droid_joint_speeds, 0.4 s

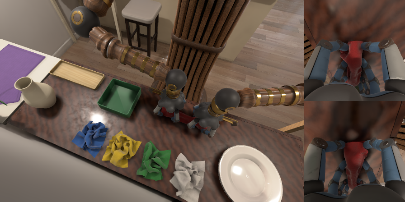R joints 35 60 -115 111 53 -79 -47, 477 -15 20, 0 4 -100, -68 73 3, 79, tips 0 -49 179, 48 0 178, 0 49 179, -49 0 179. L joints 60 55 -116 116 49 -84 -71, 488 158 19, -1 -4 -100, 74 68 -3, 55, tips 0 39 177, 35 0 176, 0 -36 176, -36 0 175. Torso joints 453. Base. Camera 817 0 745, -44 -15 -88, -36 93 2

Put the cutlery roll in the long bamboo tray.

[0.00, 0.00, 0.00, 0.00, 0.00, 0.00, 0.00, 0.74, 0.000, 0.031, -0.009, -0.046, 0.000, -0.013, 0.000, -0.044, -0.012, 0.045, 0.000, -0.013, 0.00, 0.00, 0.00, 0.00, 0.00, 0.00, 0.00, 0.64, 0.000, 0.013, 0.005, 0.021, 0.000, 0.006, 0.000, -0.021, 0.005, -0.021, 0.000, 0.005, 0.000, 0.000, 0.000, 0.000]
